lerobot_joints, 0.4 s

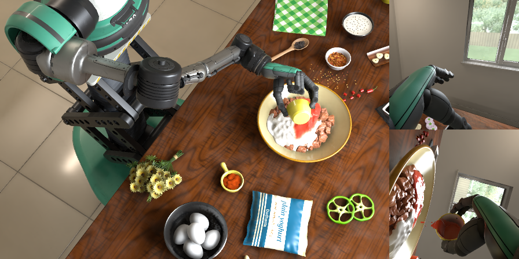R joints 99 -8 -122 82 -164 88 -126, 584 82 140, 70 -62 -35, 71 68 21, 54, tips 15 11 124, 24 82 126, 6 79 125, -10 42 56, -22 42 51. L joints 66 48 -19 126 32 -87 83, 551 215 481, 70 -40 -59, -69 -58 -43, 96, tips 15 12 123, 21 -106 124, 4 -106 125, -13 -107 122, -28 -104 102. Torso joints 238. Camera 815 -646 1383, -30 38 -88, 84 54 -5
{"right_j1.pos": 99.3, "right_j2.pos": -8.2, "right_j3.pos": -121.9, "right_j4.pos": 81.8, "right_j5.pos": -164.0, "right_j6.pos": 87.6, "right_j7.pos": -125.6, "right_grip.pos": 57, "right_thumb_x.pos": 15.3, "right_thumb_y.pos": 11.0, "right_thumb_z.pos": 124.5, "right_index_x.pos": 24.0, "right_index_y.pos": 81.8, "right_index_z.pos": 125.6, "right_middle_x.pos": 6.4, "right_middle_y.pos": 78.9, "right_middle_z.pos": 125.1, "right_ring_x.pos": -10.0, "right_ring_y.pos": 42.2, "right_ring_z.pos": 56.0, "right_little_x.pos": -22.0, "right_little_y.pos": 41.6, "right_little_z.pos": 50.7, "left_j1.pos": 65.7, "left_j2.pos": 47.6, "left_j3.pos": -19.4, "left_j4.pos": 125.8, "left_j5.pos": 31.9, "left_j6.pos": -87.2, "left_j7.pos": 82.7, "left_grip.pos": 100, "left_thumb_x.pos": 15.0, "left_thumb_y.pos": 11.9, "left_thumb_z.pos": 123.1, "left_index_x.pos": 21.1, "left_index_y.pos": -105.6, "left_index_z.pos": 124.2, "left_middle_x.pos": 4.0, "left_middle_y.pos": -106.2, "left_middle_z.pos": 125.3, "left_ring_x.pos": -12.6, "left_ring_y.pos": -106.9, "left_ring_z.pos": 121.5, "left_little_x.pos": -28.1, "left_little_y.pos": -104.4, "left_little_z.pos": 102.2, "t1.pos": 238.1}

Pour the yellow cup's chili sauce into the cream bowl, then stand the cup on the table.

{"right_j1.pos": 99.7, "right_j2.pos": -12.9, "right_j3.pos": -126.7, "right_j4.pos": 78.7, "right_j5.pos": -164.4, "right_j6.pos": 90.5, "right_j7.pos": -126.8, "right_grip.pos": 41, "right_thumb_x.pos": 16.1, "right_thumb_y.pos": 25.7, "right_thumb_z.pos": 122.5, "right_index_x.pos": 22.6, "right_index_y.pos": 73.5, "right_index_z.pos": 124.4, "right_middle_x.pos": 6.3, "right_middle_y.pos": 71.7, "right_middle_z.pos": 123.1, "right_ring_x.pos": -10.4, "right_ring_y.pos": 41.6, "right_ring_z.pos": 56.7, "right_little_x.pos": -21.6, "right_little_y.pos": 41.6, "right_little_z.pos": 50.6, "left_j1.pos": 65.7, "left_j2.pos": 47.6, "left_j3.pos": -19.4, "left_j4.pos": 125.8, "left_j5.pos": 31.9, "left_j6.pos": -87.1, "left_j7.pos": 82.7, "left_grip.pos": 100, "left_thumb_x.pos": 15.0, "left_thumb_y.pos": 11.9, "left_thumb_z.pos": 123.1, "left_index_x.pos": 21.1, "left_index_y.pos": -105.6, "left_index_z.pos": 124.2, "left_middle_x.pos": 4.0, "left_middle_y.pos": -106.2, "left_middle_z.pos": 125.3, "left_ring_x.pos": -12.6, "left_ring_y.pos": -106.9, "left_ring_z.pos": 121.5, "left_little_x.pos": -28.1, "left_little_y.pos": -104.4, "left_little_z.pos": 102.2, "t1.pos": 238.5}
